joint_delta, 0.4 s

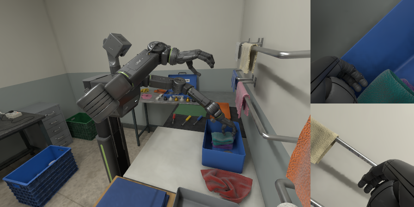R joints 108 46 -73 113 48 -74 71, 573 -119 1343, 60 18 -78, 79 0 61, 44, tips 13 11 104, 18 68 105, 3 67 105, -10 68 102, -23 70 92. L joints 80 21 -108 54 58 -37 58, 712 160 877, 7 0 -100, -100 0 -7, 35, tips 13 -16 105, 18 -62 105, 3 -63 105, -11 -63 102, -23 -65 91. Torso joints 762. Base. Camera 618 -715 1447, -38 84 -38, 92 38 -9

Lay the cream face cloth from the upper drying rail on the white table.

R507496494495503502501501t500500500i500500500m500499500r500500500l500500500 L521528500563459479545507t500505500i500495500m500495500r500495500l500496500 B500500500
